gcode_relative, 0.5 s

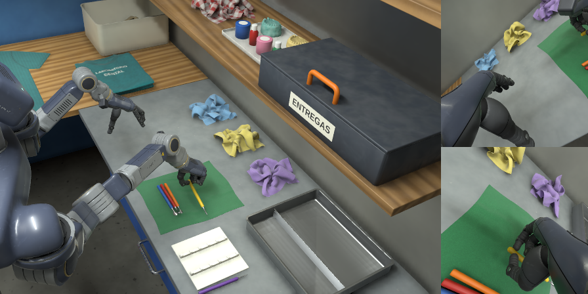R 572 200 33, -11 0 -99, 99 4 -11, 0, tips 17 36 106, 19 56 107, 6 44 64, -10 41 57, -22 41 52. L 434 448 153, 0 0 -100, -100 0 0, 96, tips 15 12 123, 21 -106 124, 4 -106 125, -13 -107 122, -28 -104 102. Base. Camera 99 -885 1126, 37 69 -62, 89 -44 4

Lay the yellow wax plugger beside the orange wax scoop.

T1 G91 G1 X-38.1 Y41.1 Z-6.1 A-0.2 B5.7 C-0.7 S0.5
